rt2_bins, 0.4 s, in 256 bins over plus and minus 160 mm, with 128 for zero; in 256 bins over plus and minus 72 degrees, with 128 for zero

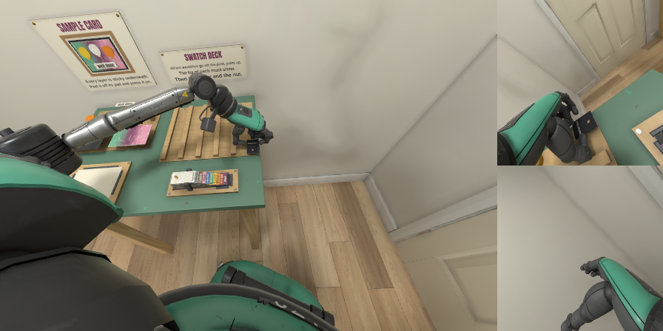R 502 -129 1256, 63 78 -4, 78 -62 11, 96, tips 15 -12 123, 21 106 124, 4 106 125, -13 107 122, -28 104 102. L 476 185 822, 0 0 -100, -40 92 0, 24, tips 16 -19 107, 16 -74 108, 6 -44 74, -10 -40 66, -21 -39 59. Base. Head 23 47. Camera 144 31 1244, 50 27 -82, 38 -92 -7

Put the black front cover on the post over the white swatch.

0 128 128 128 128 128 128 0 128 128 128 128 128 128 128 128 128 128 128 128 128 128 128 127 127 120 128 128 128 190 128 127 128 128 128 128 128 128 128 128 128 128 128 128 128 128 128 128 128 128
